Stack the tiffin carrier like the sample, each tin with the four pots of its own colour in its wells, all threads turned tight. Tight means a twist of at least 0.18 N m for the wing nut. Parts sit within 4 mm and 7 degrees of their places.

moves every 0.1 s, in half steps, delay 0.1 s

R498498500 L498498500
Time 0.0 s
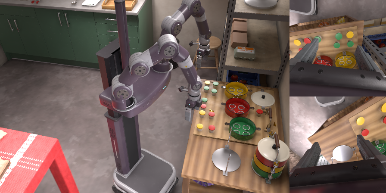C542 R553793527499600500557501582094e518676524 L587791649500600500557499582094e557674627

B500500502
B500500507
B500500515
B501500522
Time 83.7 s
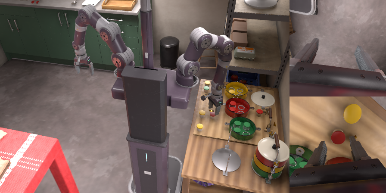C542 R598837576500600500458500591060e598710577 L383790634500600500404500527094e413674614

R500522500
R500544500
R500548500
R500540500
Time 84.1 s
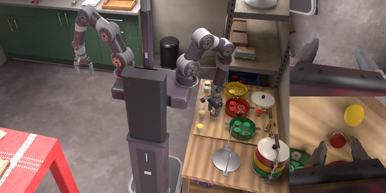C542 R598843577500600500458500591060e599715577 L383790634500600500404500527094e413674614

R500524500
hold
hold
hold
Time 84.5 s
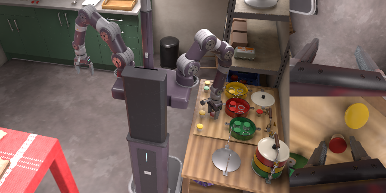C542 R598848577500600500458500591060e600721578 L383790634500600500404500527094e413674614

R500500498500500500477
hold
hold
hold
hold
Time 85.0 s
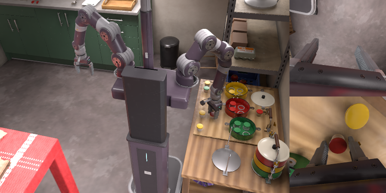C542 R598848577500600500458500591041e600721578 L383790634500600500404500527094e413674614

hold
R500494500
R500466500
R504438502
R529422510
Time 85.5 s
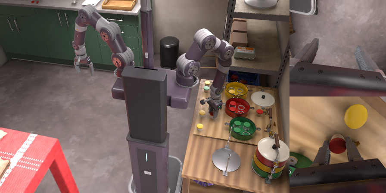C542 R598845577500600500458500591041e599718578 L383790634500600500404499526094e413674614

R561422522500498500500e508426501 Le502500500
R592452533500496502500e516462505 Le502500500
R613484542500494502500e522502508 Le500500502
R625498545500494500500
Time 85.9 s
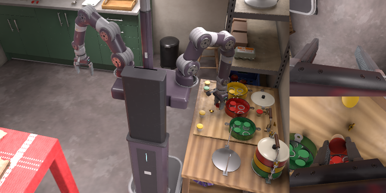C542 R612831582500600500456500590041e601705578 L383791634500600500404500527094e413674614

R623500545500496498500
R617500545500496498500
R611500542500496498500
R592500535502496498500
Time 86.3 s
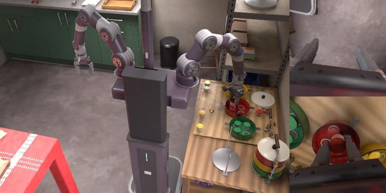C542 R639831592499600499452500588041e610713581 L383790634500600500404500527094e413674614

R567500523
R535498513
R510498503500500498500
hold
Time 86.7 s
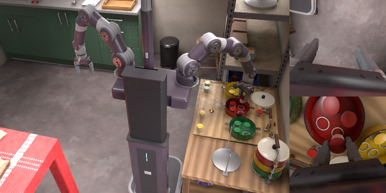C542 R651831596499600500451500587041e613717582 L384790634500600500404499527094e413674614

hold
hold
hold
R500522498
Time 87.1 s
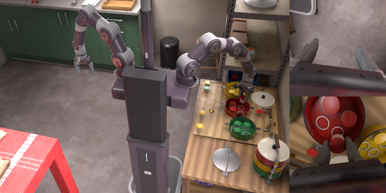C542 R651831596500600500451500587041e613717582 L383790634500600500404500527094e413674614

R500546498
R500554498
R500550498
R500542498
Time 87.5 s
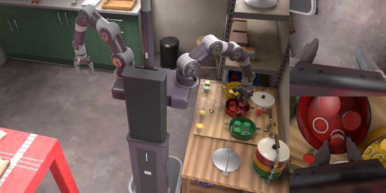C542 R651842596499600500451500587041e614727583 L383790634500600500404500527094e413674614

R500534500
R500518500
hold
R498498498
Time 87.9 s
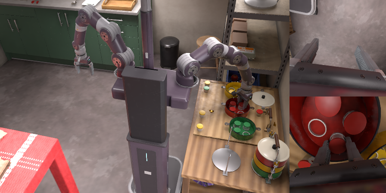C542 R651847596500600500451500587041e615732583 L383790634500600500404499527094e413674614

hold
hold
hold
R498498498
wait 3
R500498500500500500510
R500498500500500500508
hold
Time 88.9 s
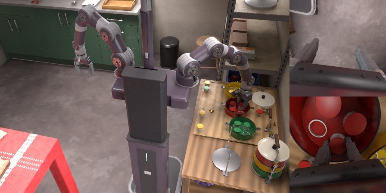C542 R651847596500600500451500587045e615731583 L383790634500600500404499527094e413674614

hold
R498482498
R498450498
R511430491500510500500
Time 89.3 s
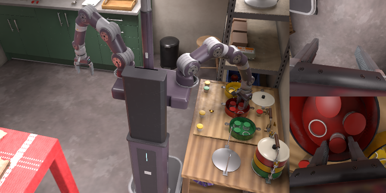C542 R650846596500600500451500587049e614730583 L383790634500600500404499527094e413674614

R530428478500528500500
R549448465500546500511
R561484456500560502500
R570512453500566502500
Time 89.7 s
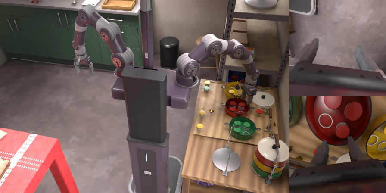C542 R656832592501600500469500595060e615720579 L383791634500600500404500527094e413674614

R572522453500566500500
R565520455500562498500
R557516460500556498500
R538510473500540498500
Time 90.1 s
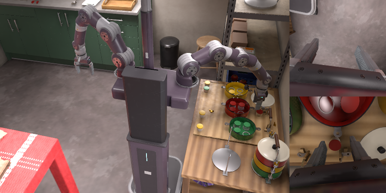C542 R672836581499600500522500598060e622734571 L384790634500600500404499527094e413674614

R517506487500518498500
hold
hold
R498498500
